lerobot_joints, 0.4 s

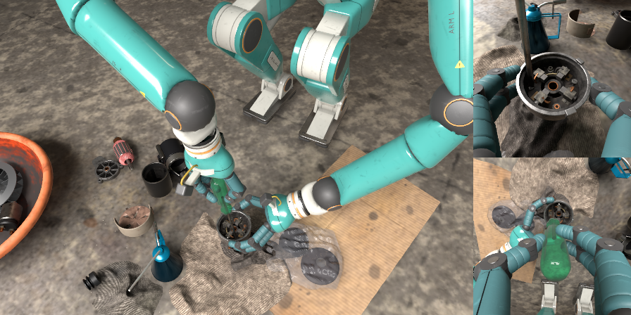R joints 120 27 -94 78 82 -63 165, 534 78 261, -7 10 -99, 9 -99 -11, 13, tips 0 -15 145, 12 12 145, -12 18 146. L joints 64 43 -76 67 -119 -24 -107, 502 81 80, 54 -70 -47, -80 -61 -1, 72, tips 0 46 145, 12 -43 146, -12 -43 146. Torso joints 19. Camera 828 325 846, -51 -36 -78, -54 84 -4
{"right_j1.pos": 119.7, "right_j2.pos": 27.3, "right_j3.pos": -93.9, "right_j4.pos": 78.1, "right_j5.pos": 82.1, "right_j6.pos": -63.4, "right_j7.pos": 164.8, "right_grip.pos": 10, "right_thumb_x.pos": 0.0, "right_thumb_y.pos": -14.8, "right_thumb_z.pos": 144.8, "right_index_x.pos": 11.5, "right_index_y.pos": 12.4, "right_index_z.pos": 145.3, "right_middle_x.pos": -11.5, "right_middle_y.pos": 18.0, "right_middle_z.pos": 146.1, "left_j1.pos": 63.7, "left_j2.pos": 43.3, "left_j3.pos": -75.8, "left_j4.pos": 67.1, "left_j5.pos": -119.0, "left_j6.pos": -23.7, "left_j7.pos": -107.1, "left_grip.pos": 57, "left_thumb_x.pos": 0.0, "left_thumb_y.pos": 46.4, "left_thumb_z.pos": 145.4, "left_index_x.pos": 11.5, "left_index_y.pos": -43.4, "left_index_z.pos": 146.5, "left_middle_x.pos": -11.5, "left_middle_y.pos": -42.9, "left_middle_z.pos": 146.4, "t1.pos": 19.0}

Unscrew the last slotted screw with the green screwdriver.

{"right_j1.pos": 122.5, "right_j2.pos": 20.0, "right_j3.pos": -97.3, "right_j4.pos": 73.8, "right_j5.pos": 81.2, "right_j6.pos": -67.3, "right_j7.pos": 160.8, "right_grip.pos": 0, "right_thumb_x.pos": 0.0, "right_thumb_y.pos": 12.5, "right_thumb_z.pos": 130.5, "right_index_x.pos": 11.5, "right_index_y.pos": -7.3, "right_index_z.pos": 135.6, "right_middle_x.pos": -11.5, "right_middle_y.pos": -9.5, "right_middle_z.pos": 133.6, "left_j1.pos": 63.5, "left_j2.pos": 43.5, "left_j3.pos": -75.6, "left_j4.pos": 67.4, "left_j5.pos": -118.9, "left_j6.pos": -23.6, "left_j7.pos": -107.5, "left_grip.pos": 46, "left_thumb_x.pos": 0.0, "left_thumb_y.pos": 12.1, "left_thumb_z.pos": 137.8, "left_index_x.pos": 11.5, "left_index_y.pos": -14.5, "left_index_z.pos": 141.5, "left_middle_x.pos": -11.5, "left_middle_y.pos": -14.9, "left_middle_z.pos": 141.4, "t1.pos": 19.7}
